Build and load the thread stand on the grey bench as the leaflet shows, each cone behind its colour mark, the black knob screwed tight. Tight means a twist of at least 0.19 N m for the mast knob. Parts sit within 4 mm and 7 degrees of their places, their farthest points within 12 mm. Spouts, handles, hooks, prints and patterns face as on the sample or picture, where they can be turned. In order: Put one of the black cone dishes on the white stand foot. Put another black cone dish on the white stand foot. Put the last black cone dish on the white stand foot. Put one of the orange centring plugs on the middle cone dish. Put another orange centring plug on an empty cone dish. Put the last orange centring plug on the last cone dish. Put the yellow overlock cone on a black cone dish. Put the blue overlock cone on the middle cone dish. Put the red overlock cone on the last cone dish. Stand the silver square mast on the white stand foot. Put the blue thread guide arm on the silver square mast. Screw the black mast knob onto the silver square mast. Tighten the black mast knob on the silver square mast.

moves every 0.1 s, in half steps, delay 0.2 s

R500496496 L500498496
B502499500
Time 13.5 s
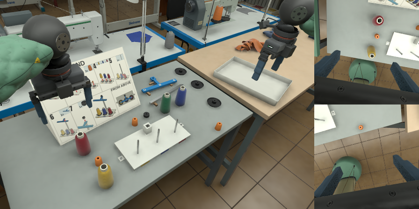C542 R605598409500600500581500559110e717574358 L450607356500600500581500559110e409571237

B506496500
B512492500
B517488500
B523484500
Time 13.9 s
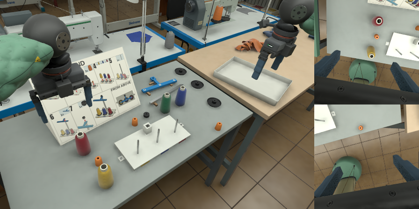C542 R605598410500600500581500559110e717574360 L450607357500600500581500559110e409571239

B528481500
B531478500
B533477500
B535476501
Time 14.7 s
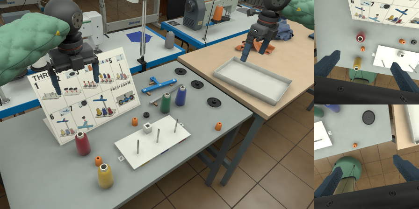C542 R604598441500600500581500559110e716574388 L449607388500600500581500559110e408571267

B526482500
L500494494 B521486500
B516490500
B510493500
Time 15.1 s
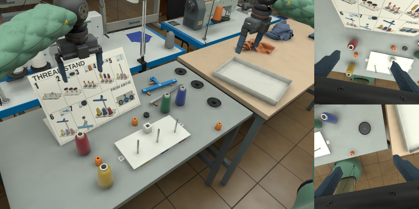C542 R604598456500600500581500559110e716574404 L448607403500600500580500559110e408571282

hold
hold
hold
hold
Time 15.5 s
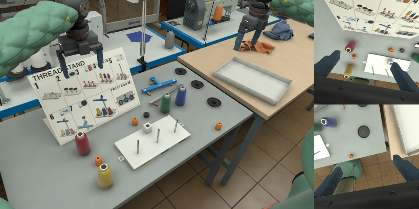C542 R603598460500600500581500559110e716574410 L448607407500600500580500559110e407571288

hold
R494510506500502500460e487504513
R489522515500502500460e481510519
R482544529500506500460 L500496496
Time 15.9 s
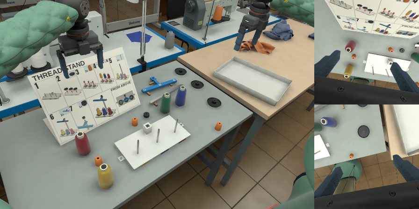C542 R603598460500600500581500559110e716574410 L448607407500600500580500559110e407571288

R473560542500510500500
R468574551502512500460
R466580555502512500478e458488529
R466582557502512500500e452484532
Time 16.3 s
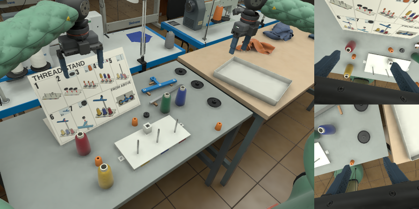C542 R599609467500600499584500555060e712576413 L448607407500600500580500559110e407571288

R466584557500512502500e448486534
R466582555500512502500
R468582555502512500500
R466582555502512500500
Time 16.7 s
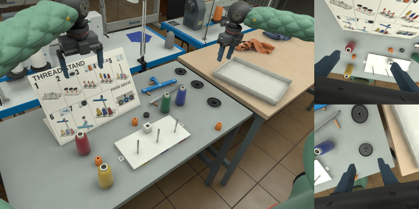C542 R592628480500600499588500547048e705574419 L448607407500600500580500559110e407571288

R466584555502512500500e431496539
R466584555502512502500e427498540
R466584555502512502500e425506542
R470582550502512500500e425514542
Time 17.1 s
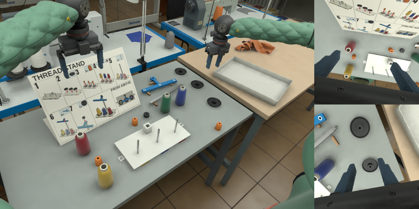C542 R585646493501600499592500539048e694574426 L448607407500600500580500559110e407571288

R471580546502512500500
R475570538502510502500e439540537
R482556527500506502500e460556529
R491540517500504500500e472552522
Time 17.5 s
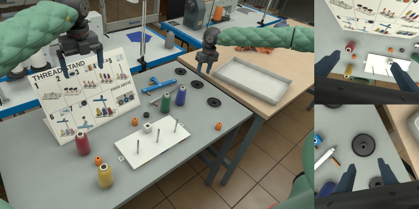C542 R579665504501600500595500531048e682576433 L448607407500600500580500559110e407571288

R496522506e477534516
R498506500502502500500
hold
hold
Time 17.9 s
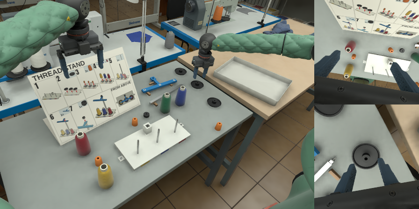C542 R577673507500600499596500528048e678585436 L448607407500600500580500559110e407571288

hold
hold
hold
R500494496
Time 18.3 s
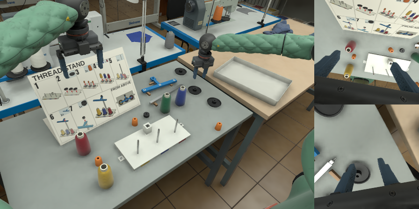C542 R577673507500600500596500528048e678585436 L448607407500600500580500559110e407571288

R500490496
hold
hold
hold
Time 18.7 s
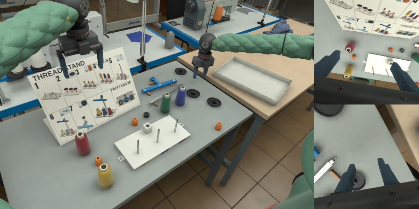C542 R577672507500600500596500528048e678585436 L448607407500600500580500559110e407571288

R497494486
R492490475e496518504
R485484455e500524504
R477482438
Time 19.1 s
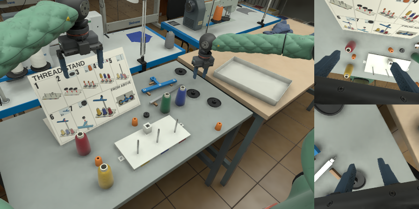C542 R576672506500600500596500528048e678585436 L448607407500600500580500559110e407571288

R472482426
R472486424
R477500436
R482510451500500502500
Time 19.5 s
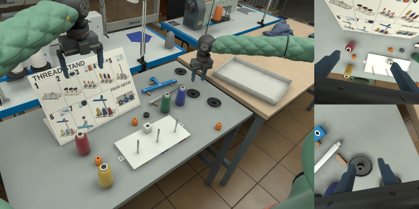C542 R571669493500600500596500528048e681587435 L448607407500600500580500559110e407571288

R490516471
R495512486
R498506494
R500498498
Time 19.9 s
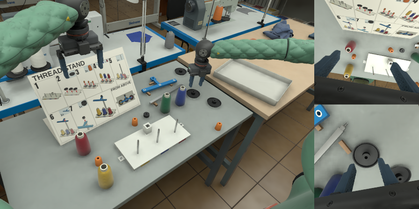C542 R568672484500600500596500528048e682588435 L448607407500600500580500559110e407571288

hold
hold
R500504498e477498510
R500516498
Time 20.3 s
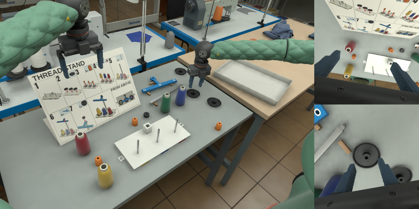C542 R568673484500600500596500528048e682588435 L448607407500600500580500559110e407571288

R500528498
R502538498
R500534498
R500526498
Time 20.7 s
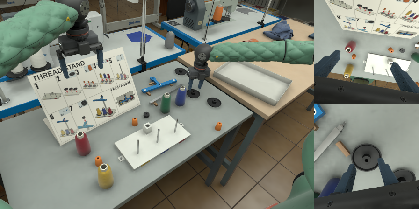C542 R568677485500600500596500528048e681589436 L448607407500600500580500559110e407571288

R500514496
R500510496
hold
hold
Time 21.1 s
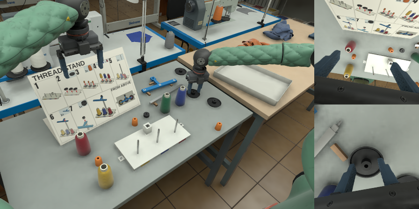C542 R568683485500600500596500528048e681591436 L448607407500600500580500559110e407571288

hold
R500496498500500500470
hold
hold
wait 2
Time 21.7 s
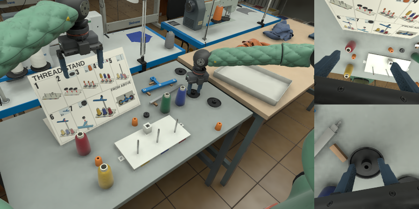C542 R568684485500600500596500528042e680591436 L448607407500600500580500559110e407571288

hold
R500490496500500500495
R502478494
R502460480e494488500
R503444458e504482496
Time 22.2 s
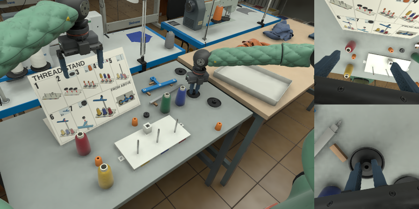C542 R568683485500600500596500528022e680591436 L448607407500600500580500559110e407571288

R505438433e513484491
R508444415e519488489
R509454405
R504460399
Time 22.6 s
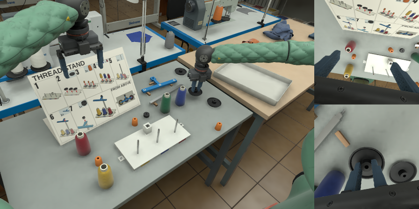C542 R568674477499600500596500528022e685588434 L448607407500600500580500559110e407571288

R500466400
R492466398
R484466401e482484505
R472464400e471474510
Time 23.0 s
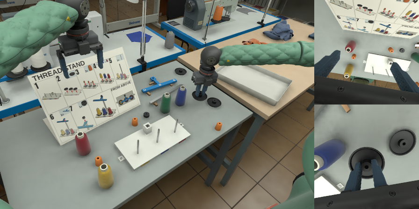C542 R569665456499600501596500528022e692587430 L448607407500600500580500559110e407571288

R459464405e453470518
R447466412e438468523 L500498496
R438466416e422462526
R432468423e412462527
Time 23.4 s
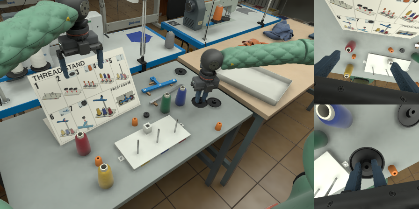C542 R564659436500600500596500528022e688582431 L448607407500600500580500559110e407571288

R426470427e404464527
R426478429e402468525
R437490439e409478521
R448504450e423488518
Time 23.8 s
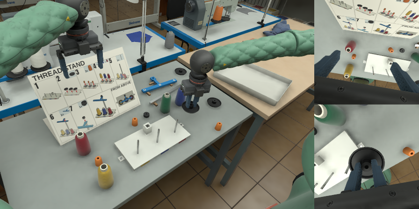C542 R549652420500600500596500528022e672574436 L448607407500600500580500559110e408571288

R465514467
R485516483
R495512492
hold
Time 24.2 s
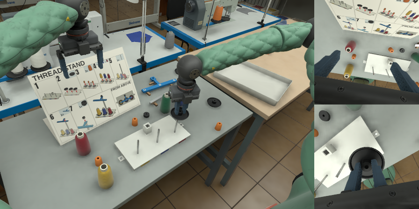C542 R538653410500600500596500528022e657570439 L448607407500600500581500559110e408571288

hold
hold
R500504498498500500500
R500510500
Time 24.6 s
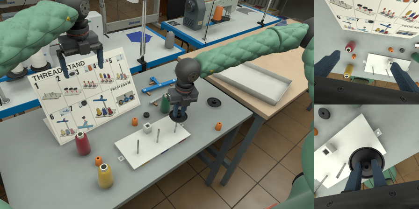C542 R537655409500600500596500528022e656571440 L448607407500600500580500559110e408571288

R500512500
R500510498
R500510496
R500510496
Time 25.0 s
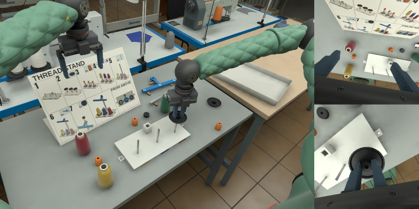C542 R537657410499600499596501528022e656572440 L448607407500600500580500559110e408571288

R500516498
R500526498e480512505
R500540498e479516508
R500550496
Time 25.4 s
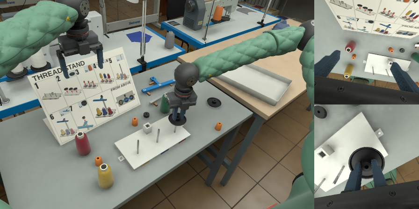C542 R537661409500600499596501528022e655573441 L448607407500600500580500559110e408571288

R502554498
R500552498
R500544498
R500534496500500500500
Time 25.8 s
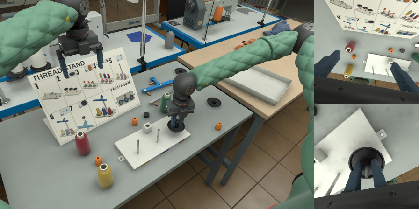C542 R537672410500600499596501528022e653577442 L448607407500600500580500559110e408571288

R502522496e486510505
R500512498
R500504498
hold
